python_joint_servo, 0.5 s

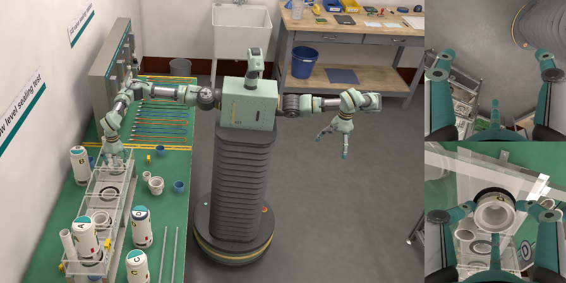R joints 61 95 -66 92 123 -97 -53, 334 -625 157, 7 2 -100, 18 98 3, 79, tips 0 -47 146, 42 24 146, -40 24 146. L joints 151 75 -114 118 -121 149 -120, 304 400 389, 0 0 -100, -26 -97 0, 142, tips 0 82 147, 71 -41 147, -71 -41 147. Torso joints 356. Base. Camera 1675 -80 1447, -78 -4 -63, -9 99 5
right.servo_j([1.072, 1.666, -1.153, 1.600, 2.155, -1.701, -0.933])
right.gripper.move(0.079)
right.move_thumb(0.000, -0.047, 0.146)
right.move_index(0.042, 0.024, 0.146)
right.move_middle(-0.040, 0.024, 0.146)
left.servo_j([2.641, 1.304, -1.995, 2.058, -2.104, 2.608, -2.097])
left.gripper.move(0.142)
left.move_thumb(0.000, 0.082, 0.147)
left.move_index(0.071, -0.041, 0.147)
left.move_middle(-0.071, -0.041, 0.147)
torso.move(0.356)
base.move(0.000, 0.000, 0.000)

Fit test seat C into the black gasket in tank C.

right.servo_j([1.119, 1.655, -0.930, 1.648, 2.332, -2.076, -0.547])
right.gripper.move(0.088)
right.move_thumb(0.000, -0.052, 0.146)
right.move_index(0.045, 0.026, 0.146)
right.move_middle(-0.044, 0.026, 0.146)
